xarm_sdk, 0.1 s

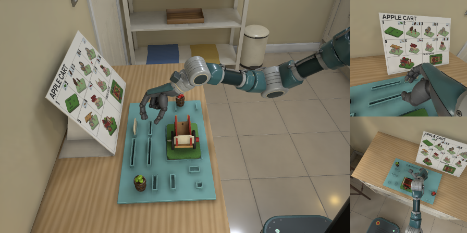R 692 -160 106, 30 44 -85, 85 -52 3, 30, tips 15 24 124, 24 69 125, 6 70 126, -10 40 66, -21 39 60. Base. Camera 599 548 750, 1 -74 -67, -100 0 -2
arm.set_servo_cartesian([692.3, -159.6, 106.3, 177.9, -31.8, 59.7])
arm.set_gripper_position(269)
arm.move_thumb(15.0, 24.3, 124.2)
arm.move_index(23.9, 69.5, 125.5)
arm.move_middle(6.5, 69.8, 125.8)
arm.move_ring(-9.8, 40.3, 66.2)
arm.move_little(-21.4, 38.8, 59.6)
base.move(0.0, 0.0, 0.0)

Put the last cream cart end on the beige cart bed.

arm.set_servo_cartesian([708.6, -171.0, 98.5, 178.7, -31.9, 68.8])
arm.set_gripper_position(273)
arm.move_thumb(15.0, 24.4, 124.2)
arm.move_ring(-9.8, 40.4, 66.2)
arm.move_little(-21.4, 39.2, 59.4)
